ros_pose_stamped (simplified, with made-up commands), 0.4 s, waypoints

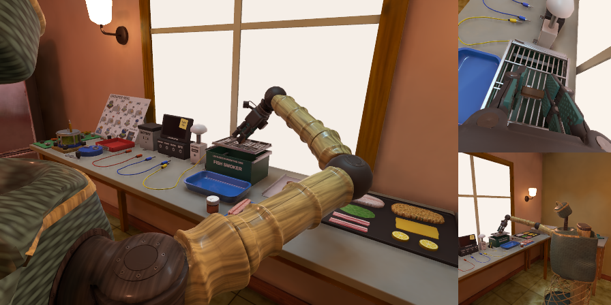R 921 -292 1044, 30 57 -76, 89 -46 1, 36. Camera -241 -377 1335, 95 11 -31, 13 -99 3
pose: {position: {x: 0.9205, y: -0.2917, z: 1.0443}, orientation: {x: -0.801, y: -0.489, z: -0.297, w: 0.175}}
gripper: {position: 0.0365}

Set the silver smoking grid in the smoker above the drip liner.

pose: {position: {x: 0.9199, y: -0.2990, z: 1.0315}, orientation: {x: -0.802, y: -0.489, z: -0.296, w: 0.174}}
gripper: {position: 0.0289}
